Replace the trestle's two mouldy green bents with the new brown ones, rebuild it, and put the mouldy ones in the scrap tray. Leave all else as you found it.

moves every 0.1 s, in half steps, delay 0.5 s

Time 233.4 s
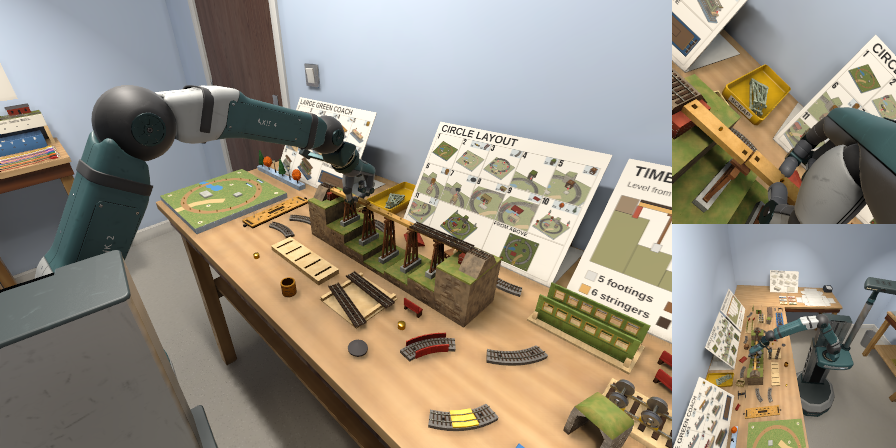C531 R508608455498600502574500567003t518533607i518557608m507545563e430530373

Rt499503498i501495497
Rt500501499i501498499
Rt500499500i500501500
Rt500496501i499503500
Rt500494502i499505500
Rt498487499i498516499m500499505
Rt499491498i499513499m500500506
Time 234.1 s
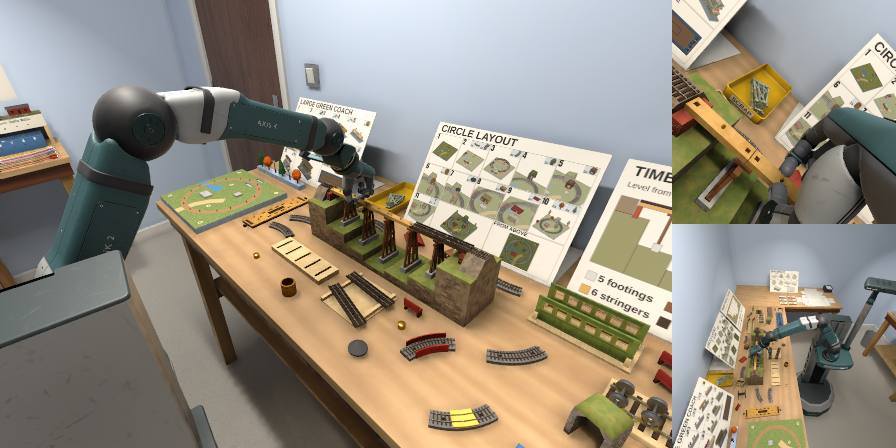C531 R508609456498600502574499567003t518533607i518557608m507545563e430530373

Rt499495498i499508499m499500506
Rm499500506
Rt500501500m500499505
hold
R500498500
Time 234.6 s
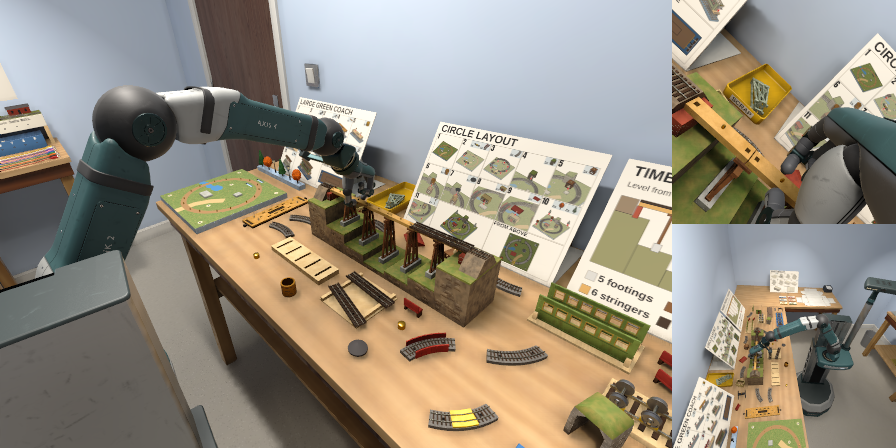C531 R508609456498600502574499567019t517523607i517569608m507544566e430530373

R500494500m500500501
R500484500
R499474496
R495474476500502500500
R490484451500506502500
